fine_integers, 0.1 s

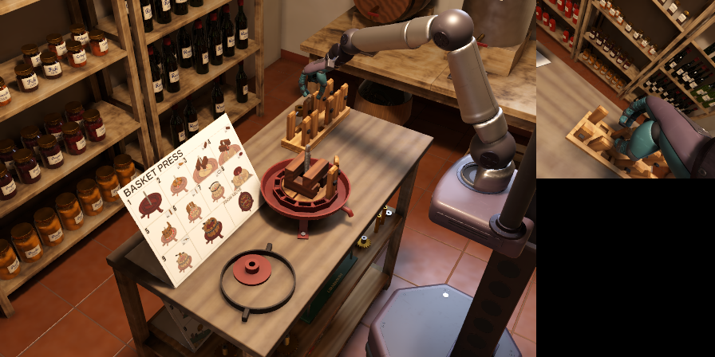R 650 -16 198, 1 1 -100, 99 13 1, 29, tips 15 24 124, 24 69 125, 7 69 125, -10 40 66, -21 39 59. Base. Camera -141 1279 1119, 46 -61 -65, -80 -60 0
65013,-1627,19801,-20715,-23618,-126,2942,1527,2449,12445,2383,6898,12528,668,6883,12535,-990,4000,6559,-2128,3877,5939,0,0,0

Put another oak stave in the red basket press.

69355,-5811,17578,-21614,-22795,-105,2957,1541,2433,12447,2380,6904,12526,665,6889,12532,-993,4005,6576,-2101,3883,5904,-13,6,-1
